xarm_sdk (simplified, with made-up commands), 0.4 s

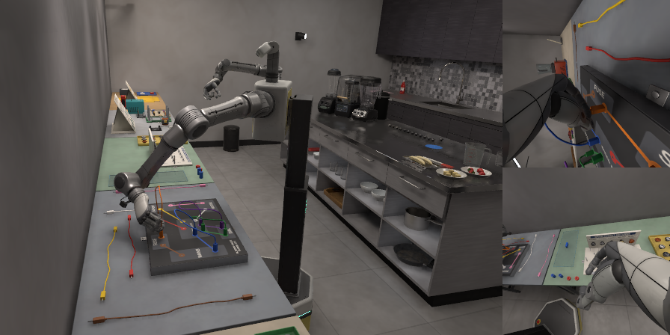R 466 -372 405, -42 54 -73, 91 29 -31, 14, tips 16 29 122, 18 72 124, 7 47 81, -11 44 71. L 339 738 74, -75 -22 -62, 25 -97 4, 0, tips 19 -46 122, 20 -55 123, 7 -47 77, -11 -43 68. Base. Camera -198 1939 759, 16 -93 -32, -98 -19 4
right.set_servo_cartesian([465.6, -372.3, 404.9, -157.1, -37.5, 93.3])
right.set_gripper_position(115)
right.move_thumb(16.2, 29.2, 122.3)
right.move_index(17.6, 72.2, 123.6)
right.move_middle(6.8, 46.6, 80.5)
right.move_ring(-10.7, 43.5, 71.3)
left.set_servo_cartesian([339.2, 737.7, 74.2, 175.9, 51.4, 11.2])
left.set_gripper_position(0)
left.move_thumb(19.0, -46.4, 121.6)
left.move_index(20.0, -54.6, 122.5)
left.move_middle(7.2, -46.6, 76.6)
left.move_ring(-10.7, -43.3, 68.4)
base.move(0.0, 0.0, 0.0)

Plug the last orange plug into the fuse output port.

right.set_servo_cartesian([465.4, -374.0, 404.3, -157.1, -37.4, 93.3])
right.set_gripper_position(118)
right.move_thumb(16.0, 29.0, 122.3)
right.move_index(17.4, 72.7, 123.8)
right.move_middle(6.8, 46.7, 80.6)
right.move_ring(-10.7, 43.3, 72.0)
left.set_servo_cartesian([337.1, 734.9, 61.7, 176.0, 51.3, 11.3])
left.move_thumb(24.0, -79.2, 101.0)
left.move_index(27.1, -26.4, 99.3)
left.move_middle(7.2, -46.7, 72.1)
left.move_ring(-10.7, -43.9, 63.9)
base.move(0.0, -0.1, 0.0)
